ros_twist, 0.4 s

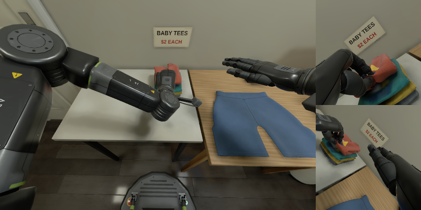R 441 -272 964, 30 16 -94, 83 44 34, 30, tips 56 104 74, 27 143 97, 4 153 102, -18 145 98, -40 123 85. L 562 -47 880, 62 -4 -78, -78 5 -62, 0, tips 14 -46 122, 20 -59 126, 4 -56 125, -13 -50 122, -28 -52 110. Base. Camera 167 -1 1237, 59 1 -81, 1 -100 0

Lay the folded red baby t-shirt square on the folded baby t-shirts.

right_twist: {linear: {x: 0.000, y: 0.000, z: 0.000}, angular: {x: 0.00, y: 0.00, z: 0.00}}
right_gripper: {position: 0.029}
right_thumb: {thumb_x: 0.000, thumb_y: 0.000, thumb_z: 0.000}
right_index: {index_x: 0.000, index_y: 0.000, index_z: 0.000}
right_middle: {middle_x: 0.000, middle_y: 0.000, middle_z: 0.000}
right_ring: {ring_x: 0.000, ring_y: 0.000, ring_z: 0.000}
right_little: {little_x: 0.000, little_y: 0.000, little_z: 0.000}
left_twist: {linear: {x: -0.018, y: 0.000, z: -0.020}, angular: {x: 0.01, y: -0.12, z: 0.00}}
left_gripper: {position: 0.000}
left_thumb: {thumb_x: 0.000, thumb_y: 0.000, thumb_z: 0.000}
left_index: {index_x: 0.000, index_y: 0.000, index_z: 0.000}
left_middle: {middle_x: 0.000, middle_y: 0.000, middle_z: 0.000}
left_ring: {ring_x: 0.000, ring_y: 0.000, ring_z: 0.000}
left_little: {little_x: 0.000, little_y: 0.000, little_z: 0.000}
cmd_vel: {linear: {x: 0.000, y: 0.000}, angular: {z: 0.000}}
